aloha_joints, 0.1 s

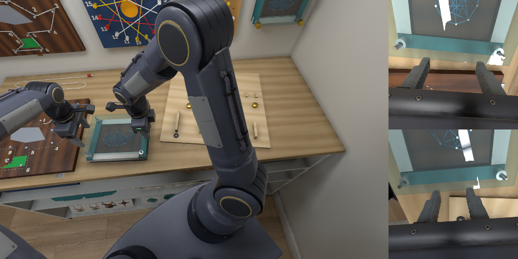R joints -29 38 -18 106 -13 44 -33, 437 -117 73, -1 -1 -100, 84 -54 0, 40. L joints -1 55 23 75 -43 65 -84, 563 87 73, 1 1 -100, -84 54 0, 72. Torso joints 511. Base. Head -36 58. Camera 29 -40 690, 42 -31 -85, -59 -81 0
[-0.026, 0.957, 0.394, 1.317, -0.754, 1.140, -1.464, 0.66, -0.507, 0.665, -0.321, 1.853, -0.224, 0.761, -0.580, 0.36, 0.511, 0.000, 0.000, 0.000, -0.627, 1.015]

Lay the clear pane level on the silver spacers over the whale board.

[-0.025, 0.970, 0.396, 1.321, -0.747, 1.127, -1.459, 0.66, -0.502, 0.679, -0.314, 1.855, -0.221, 0.728, -0.580, 0.36, 0.511, 0.000, 0.000, 0.000, -0.625, 1.015]
